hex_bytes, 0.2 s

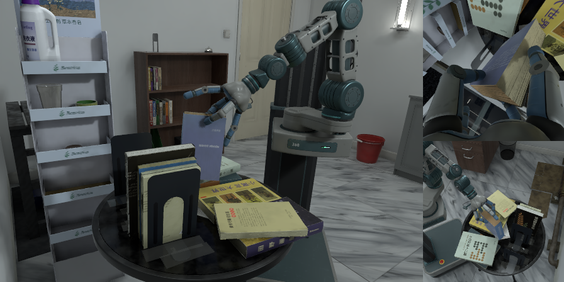R -7 235 936, -76 63 -15, 13 -7 -99, 44, tips 0 -35 156, 99 0 155, 0 28 155, -97 0 156. Camera 508, 1 31 95, 100 -3 0

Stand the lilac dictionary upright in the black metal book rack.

7B67D686A6EA8506A3D09800800800800800800800800800800800800
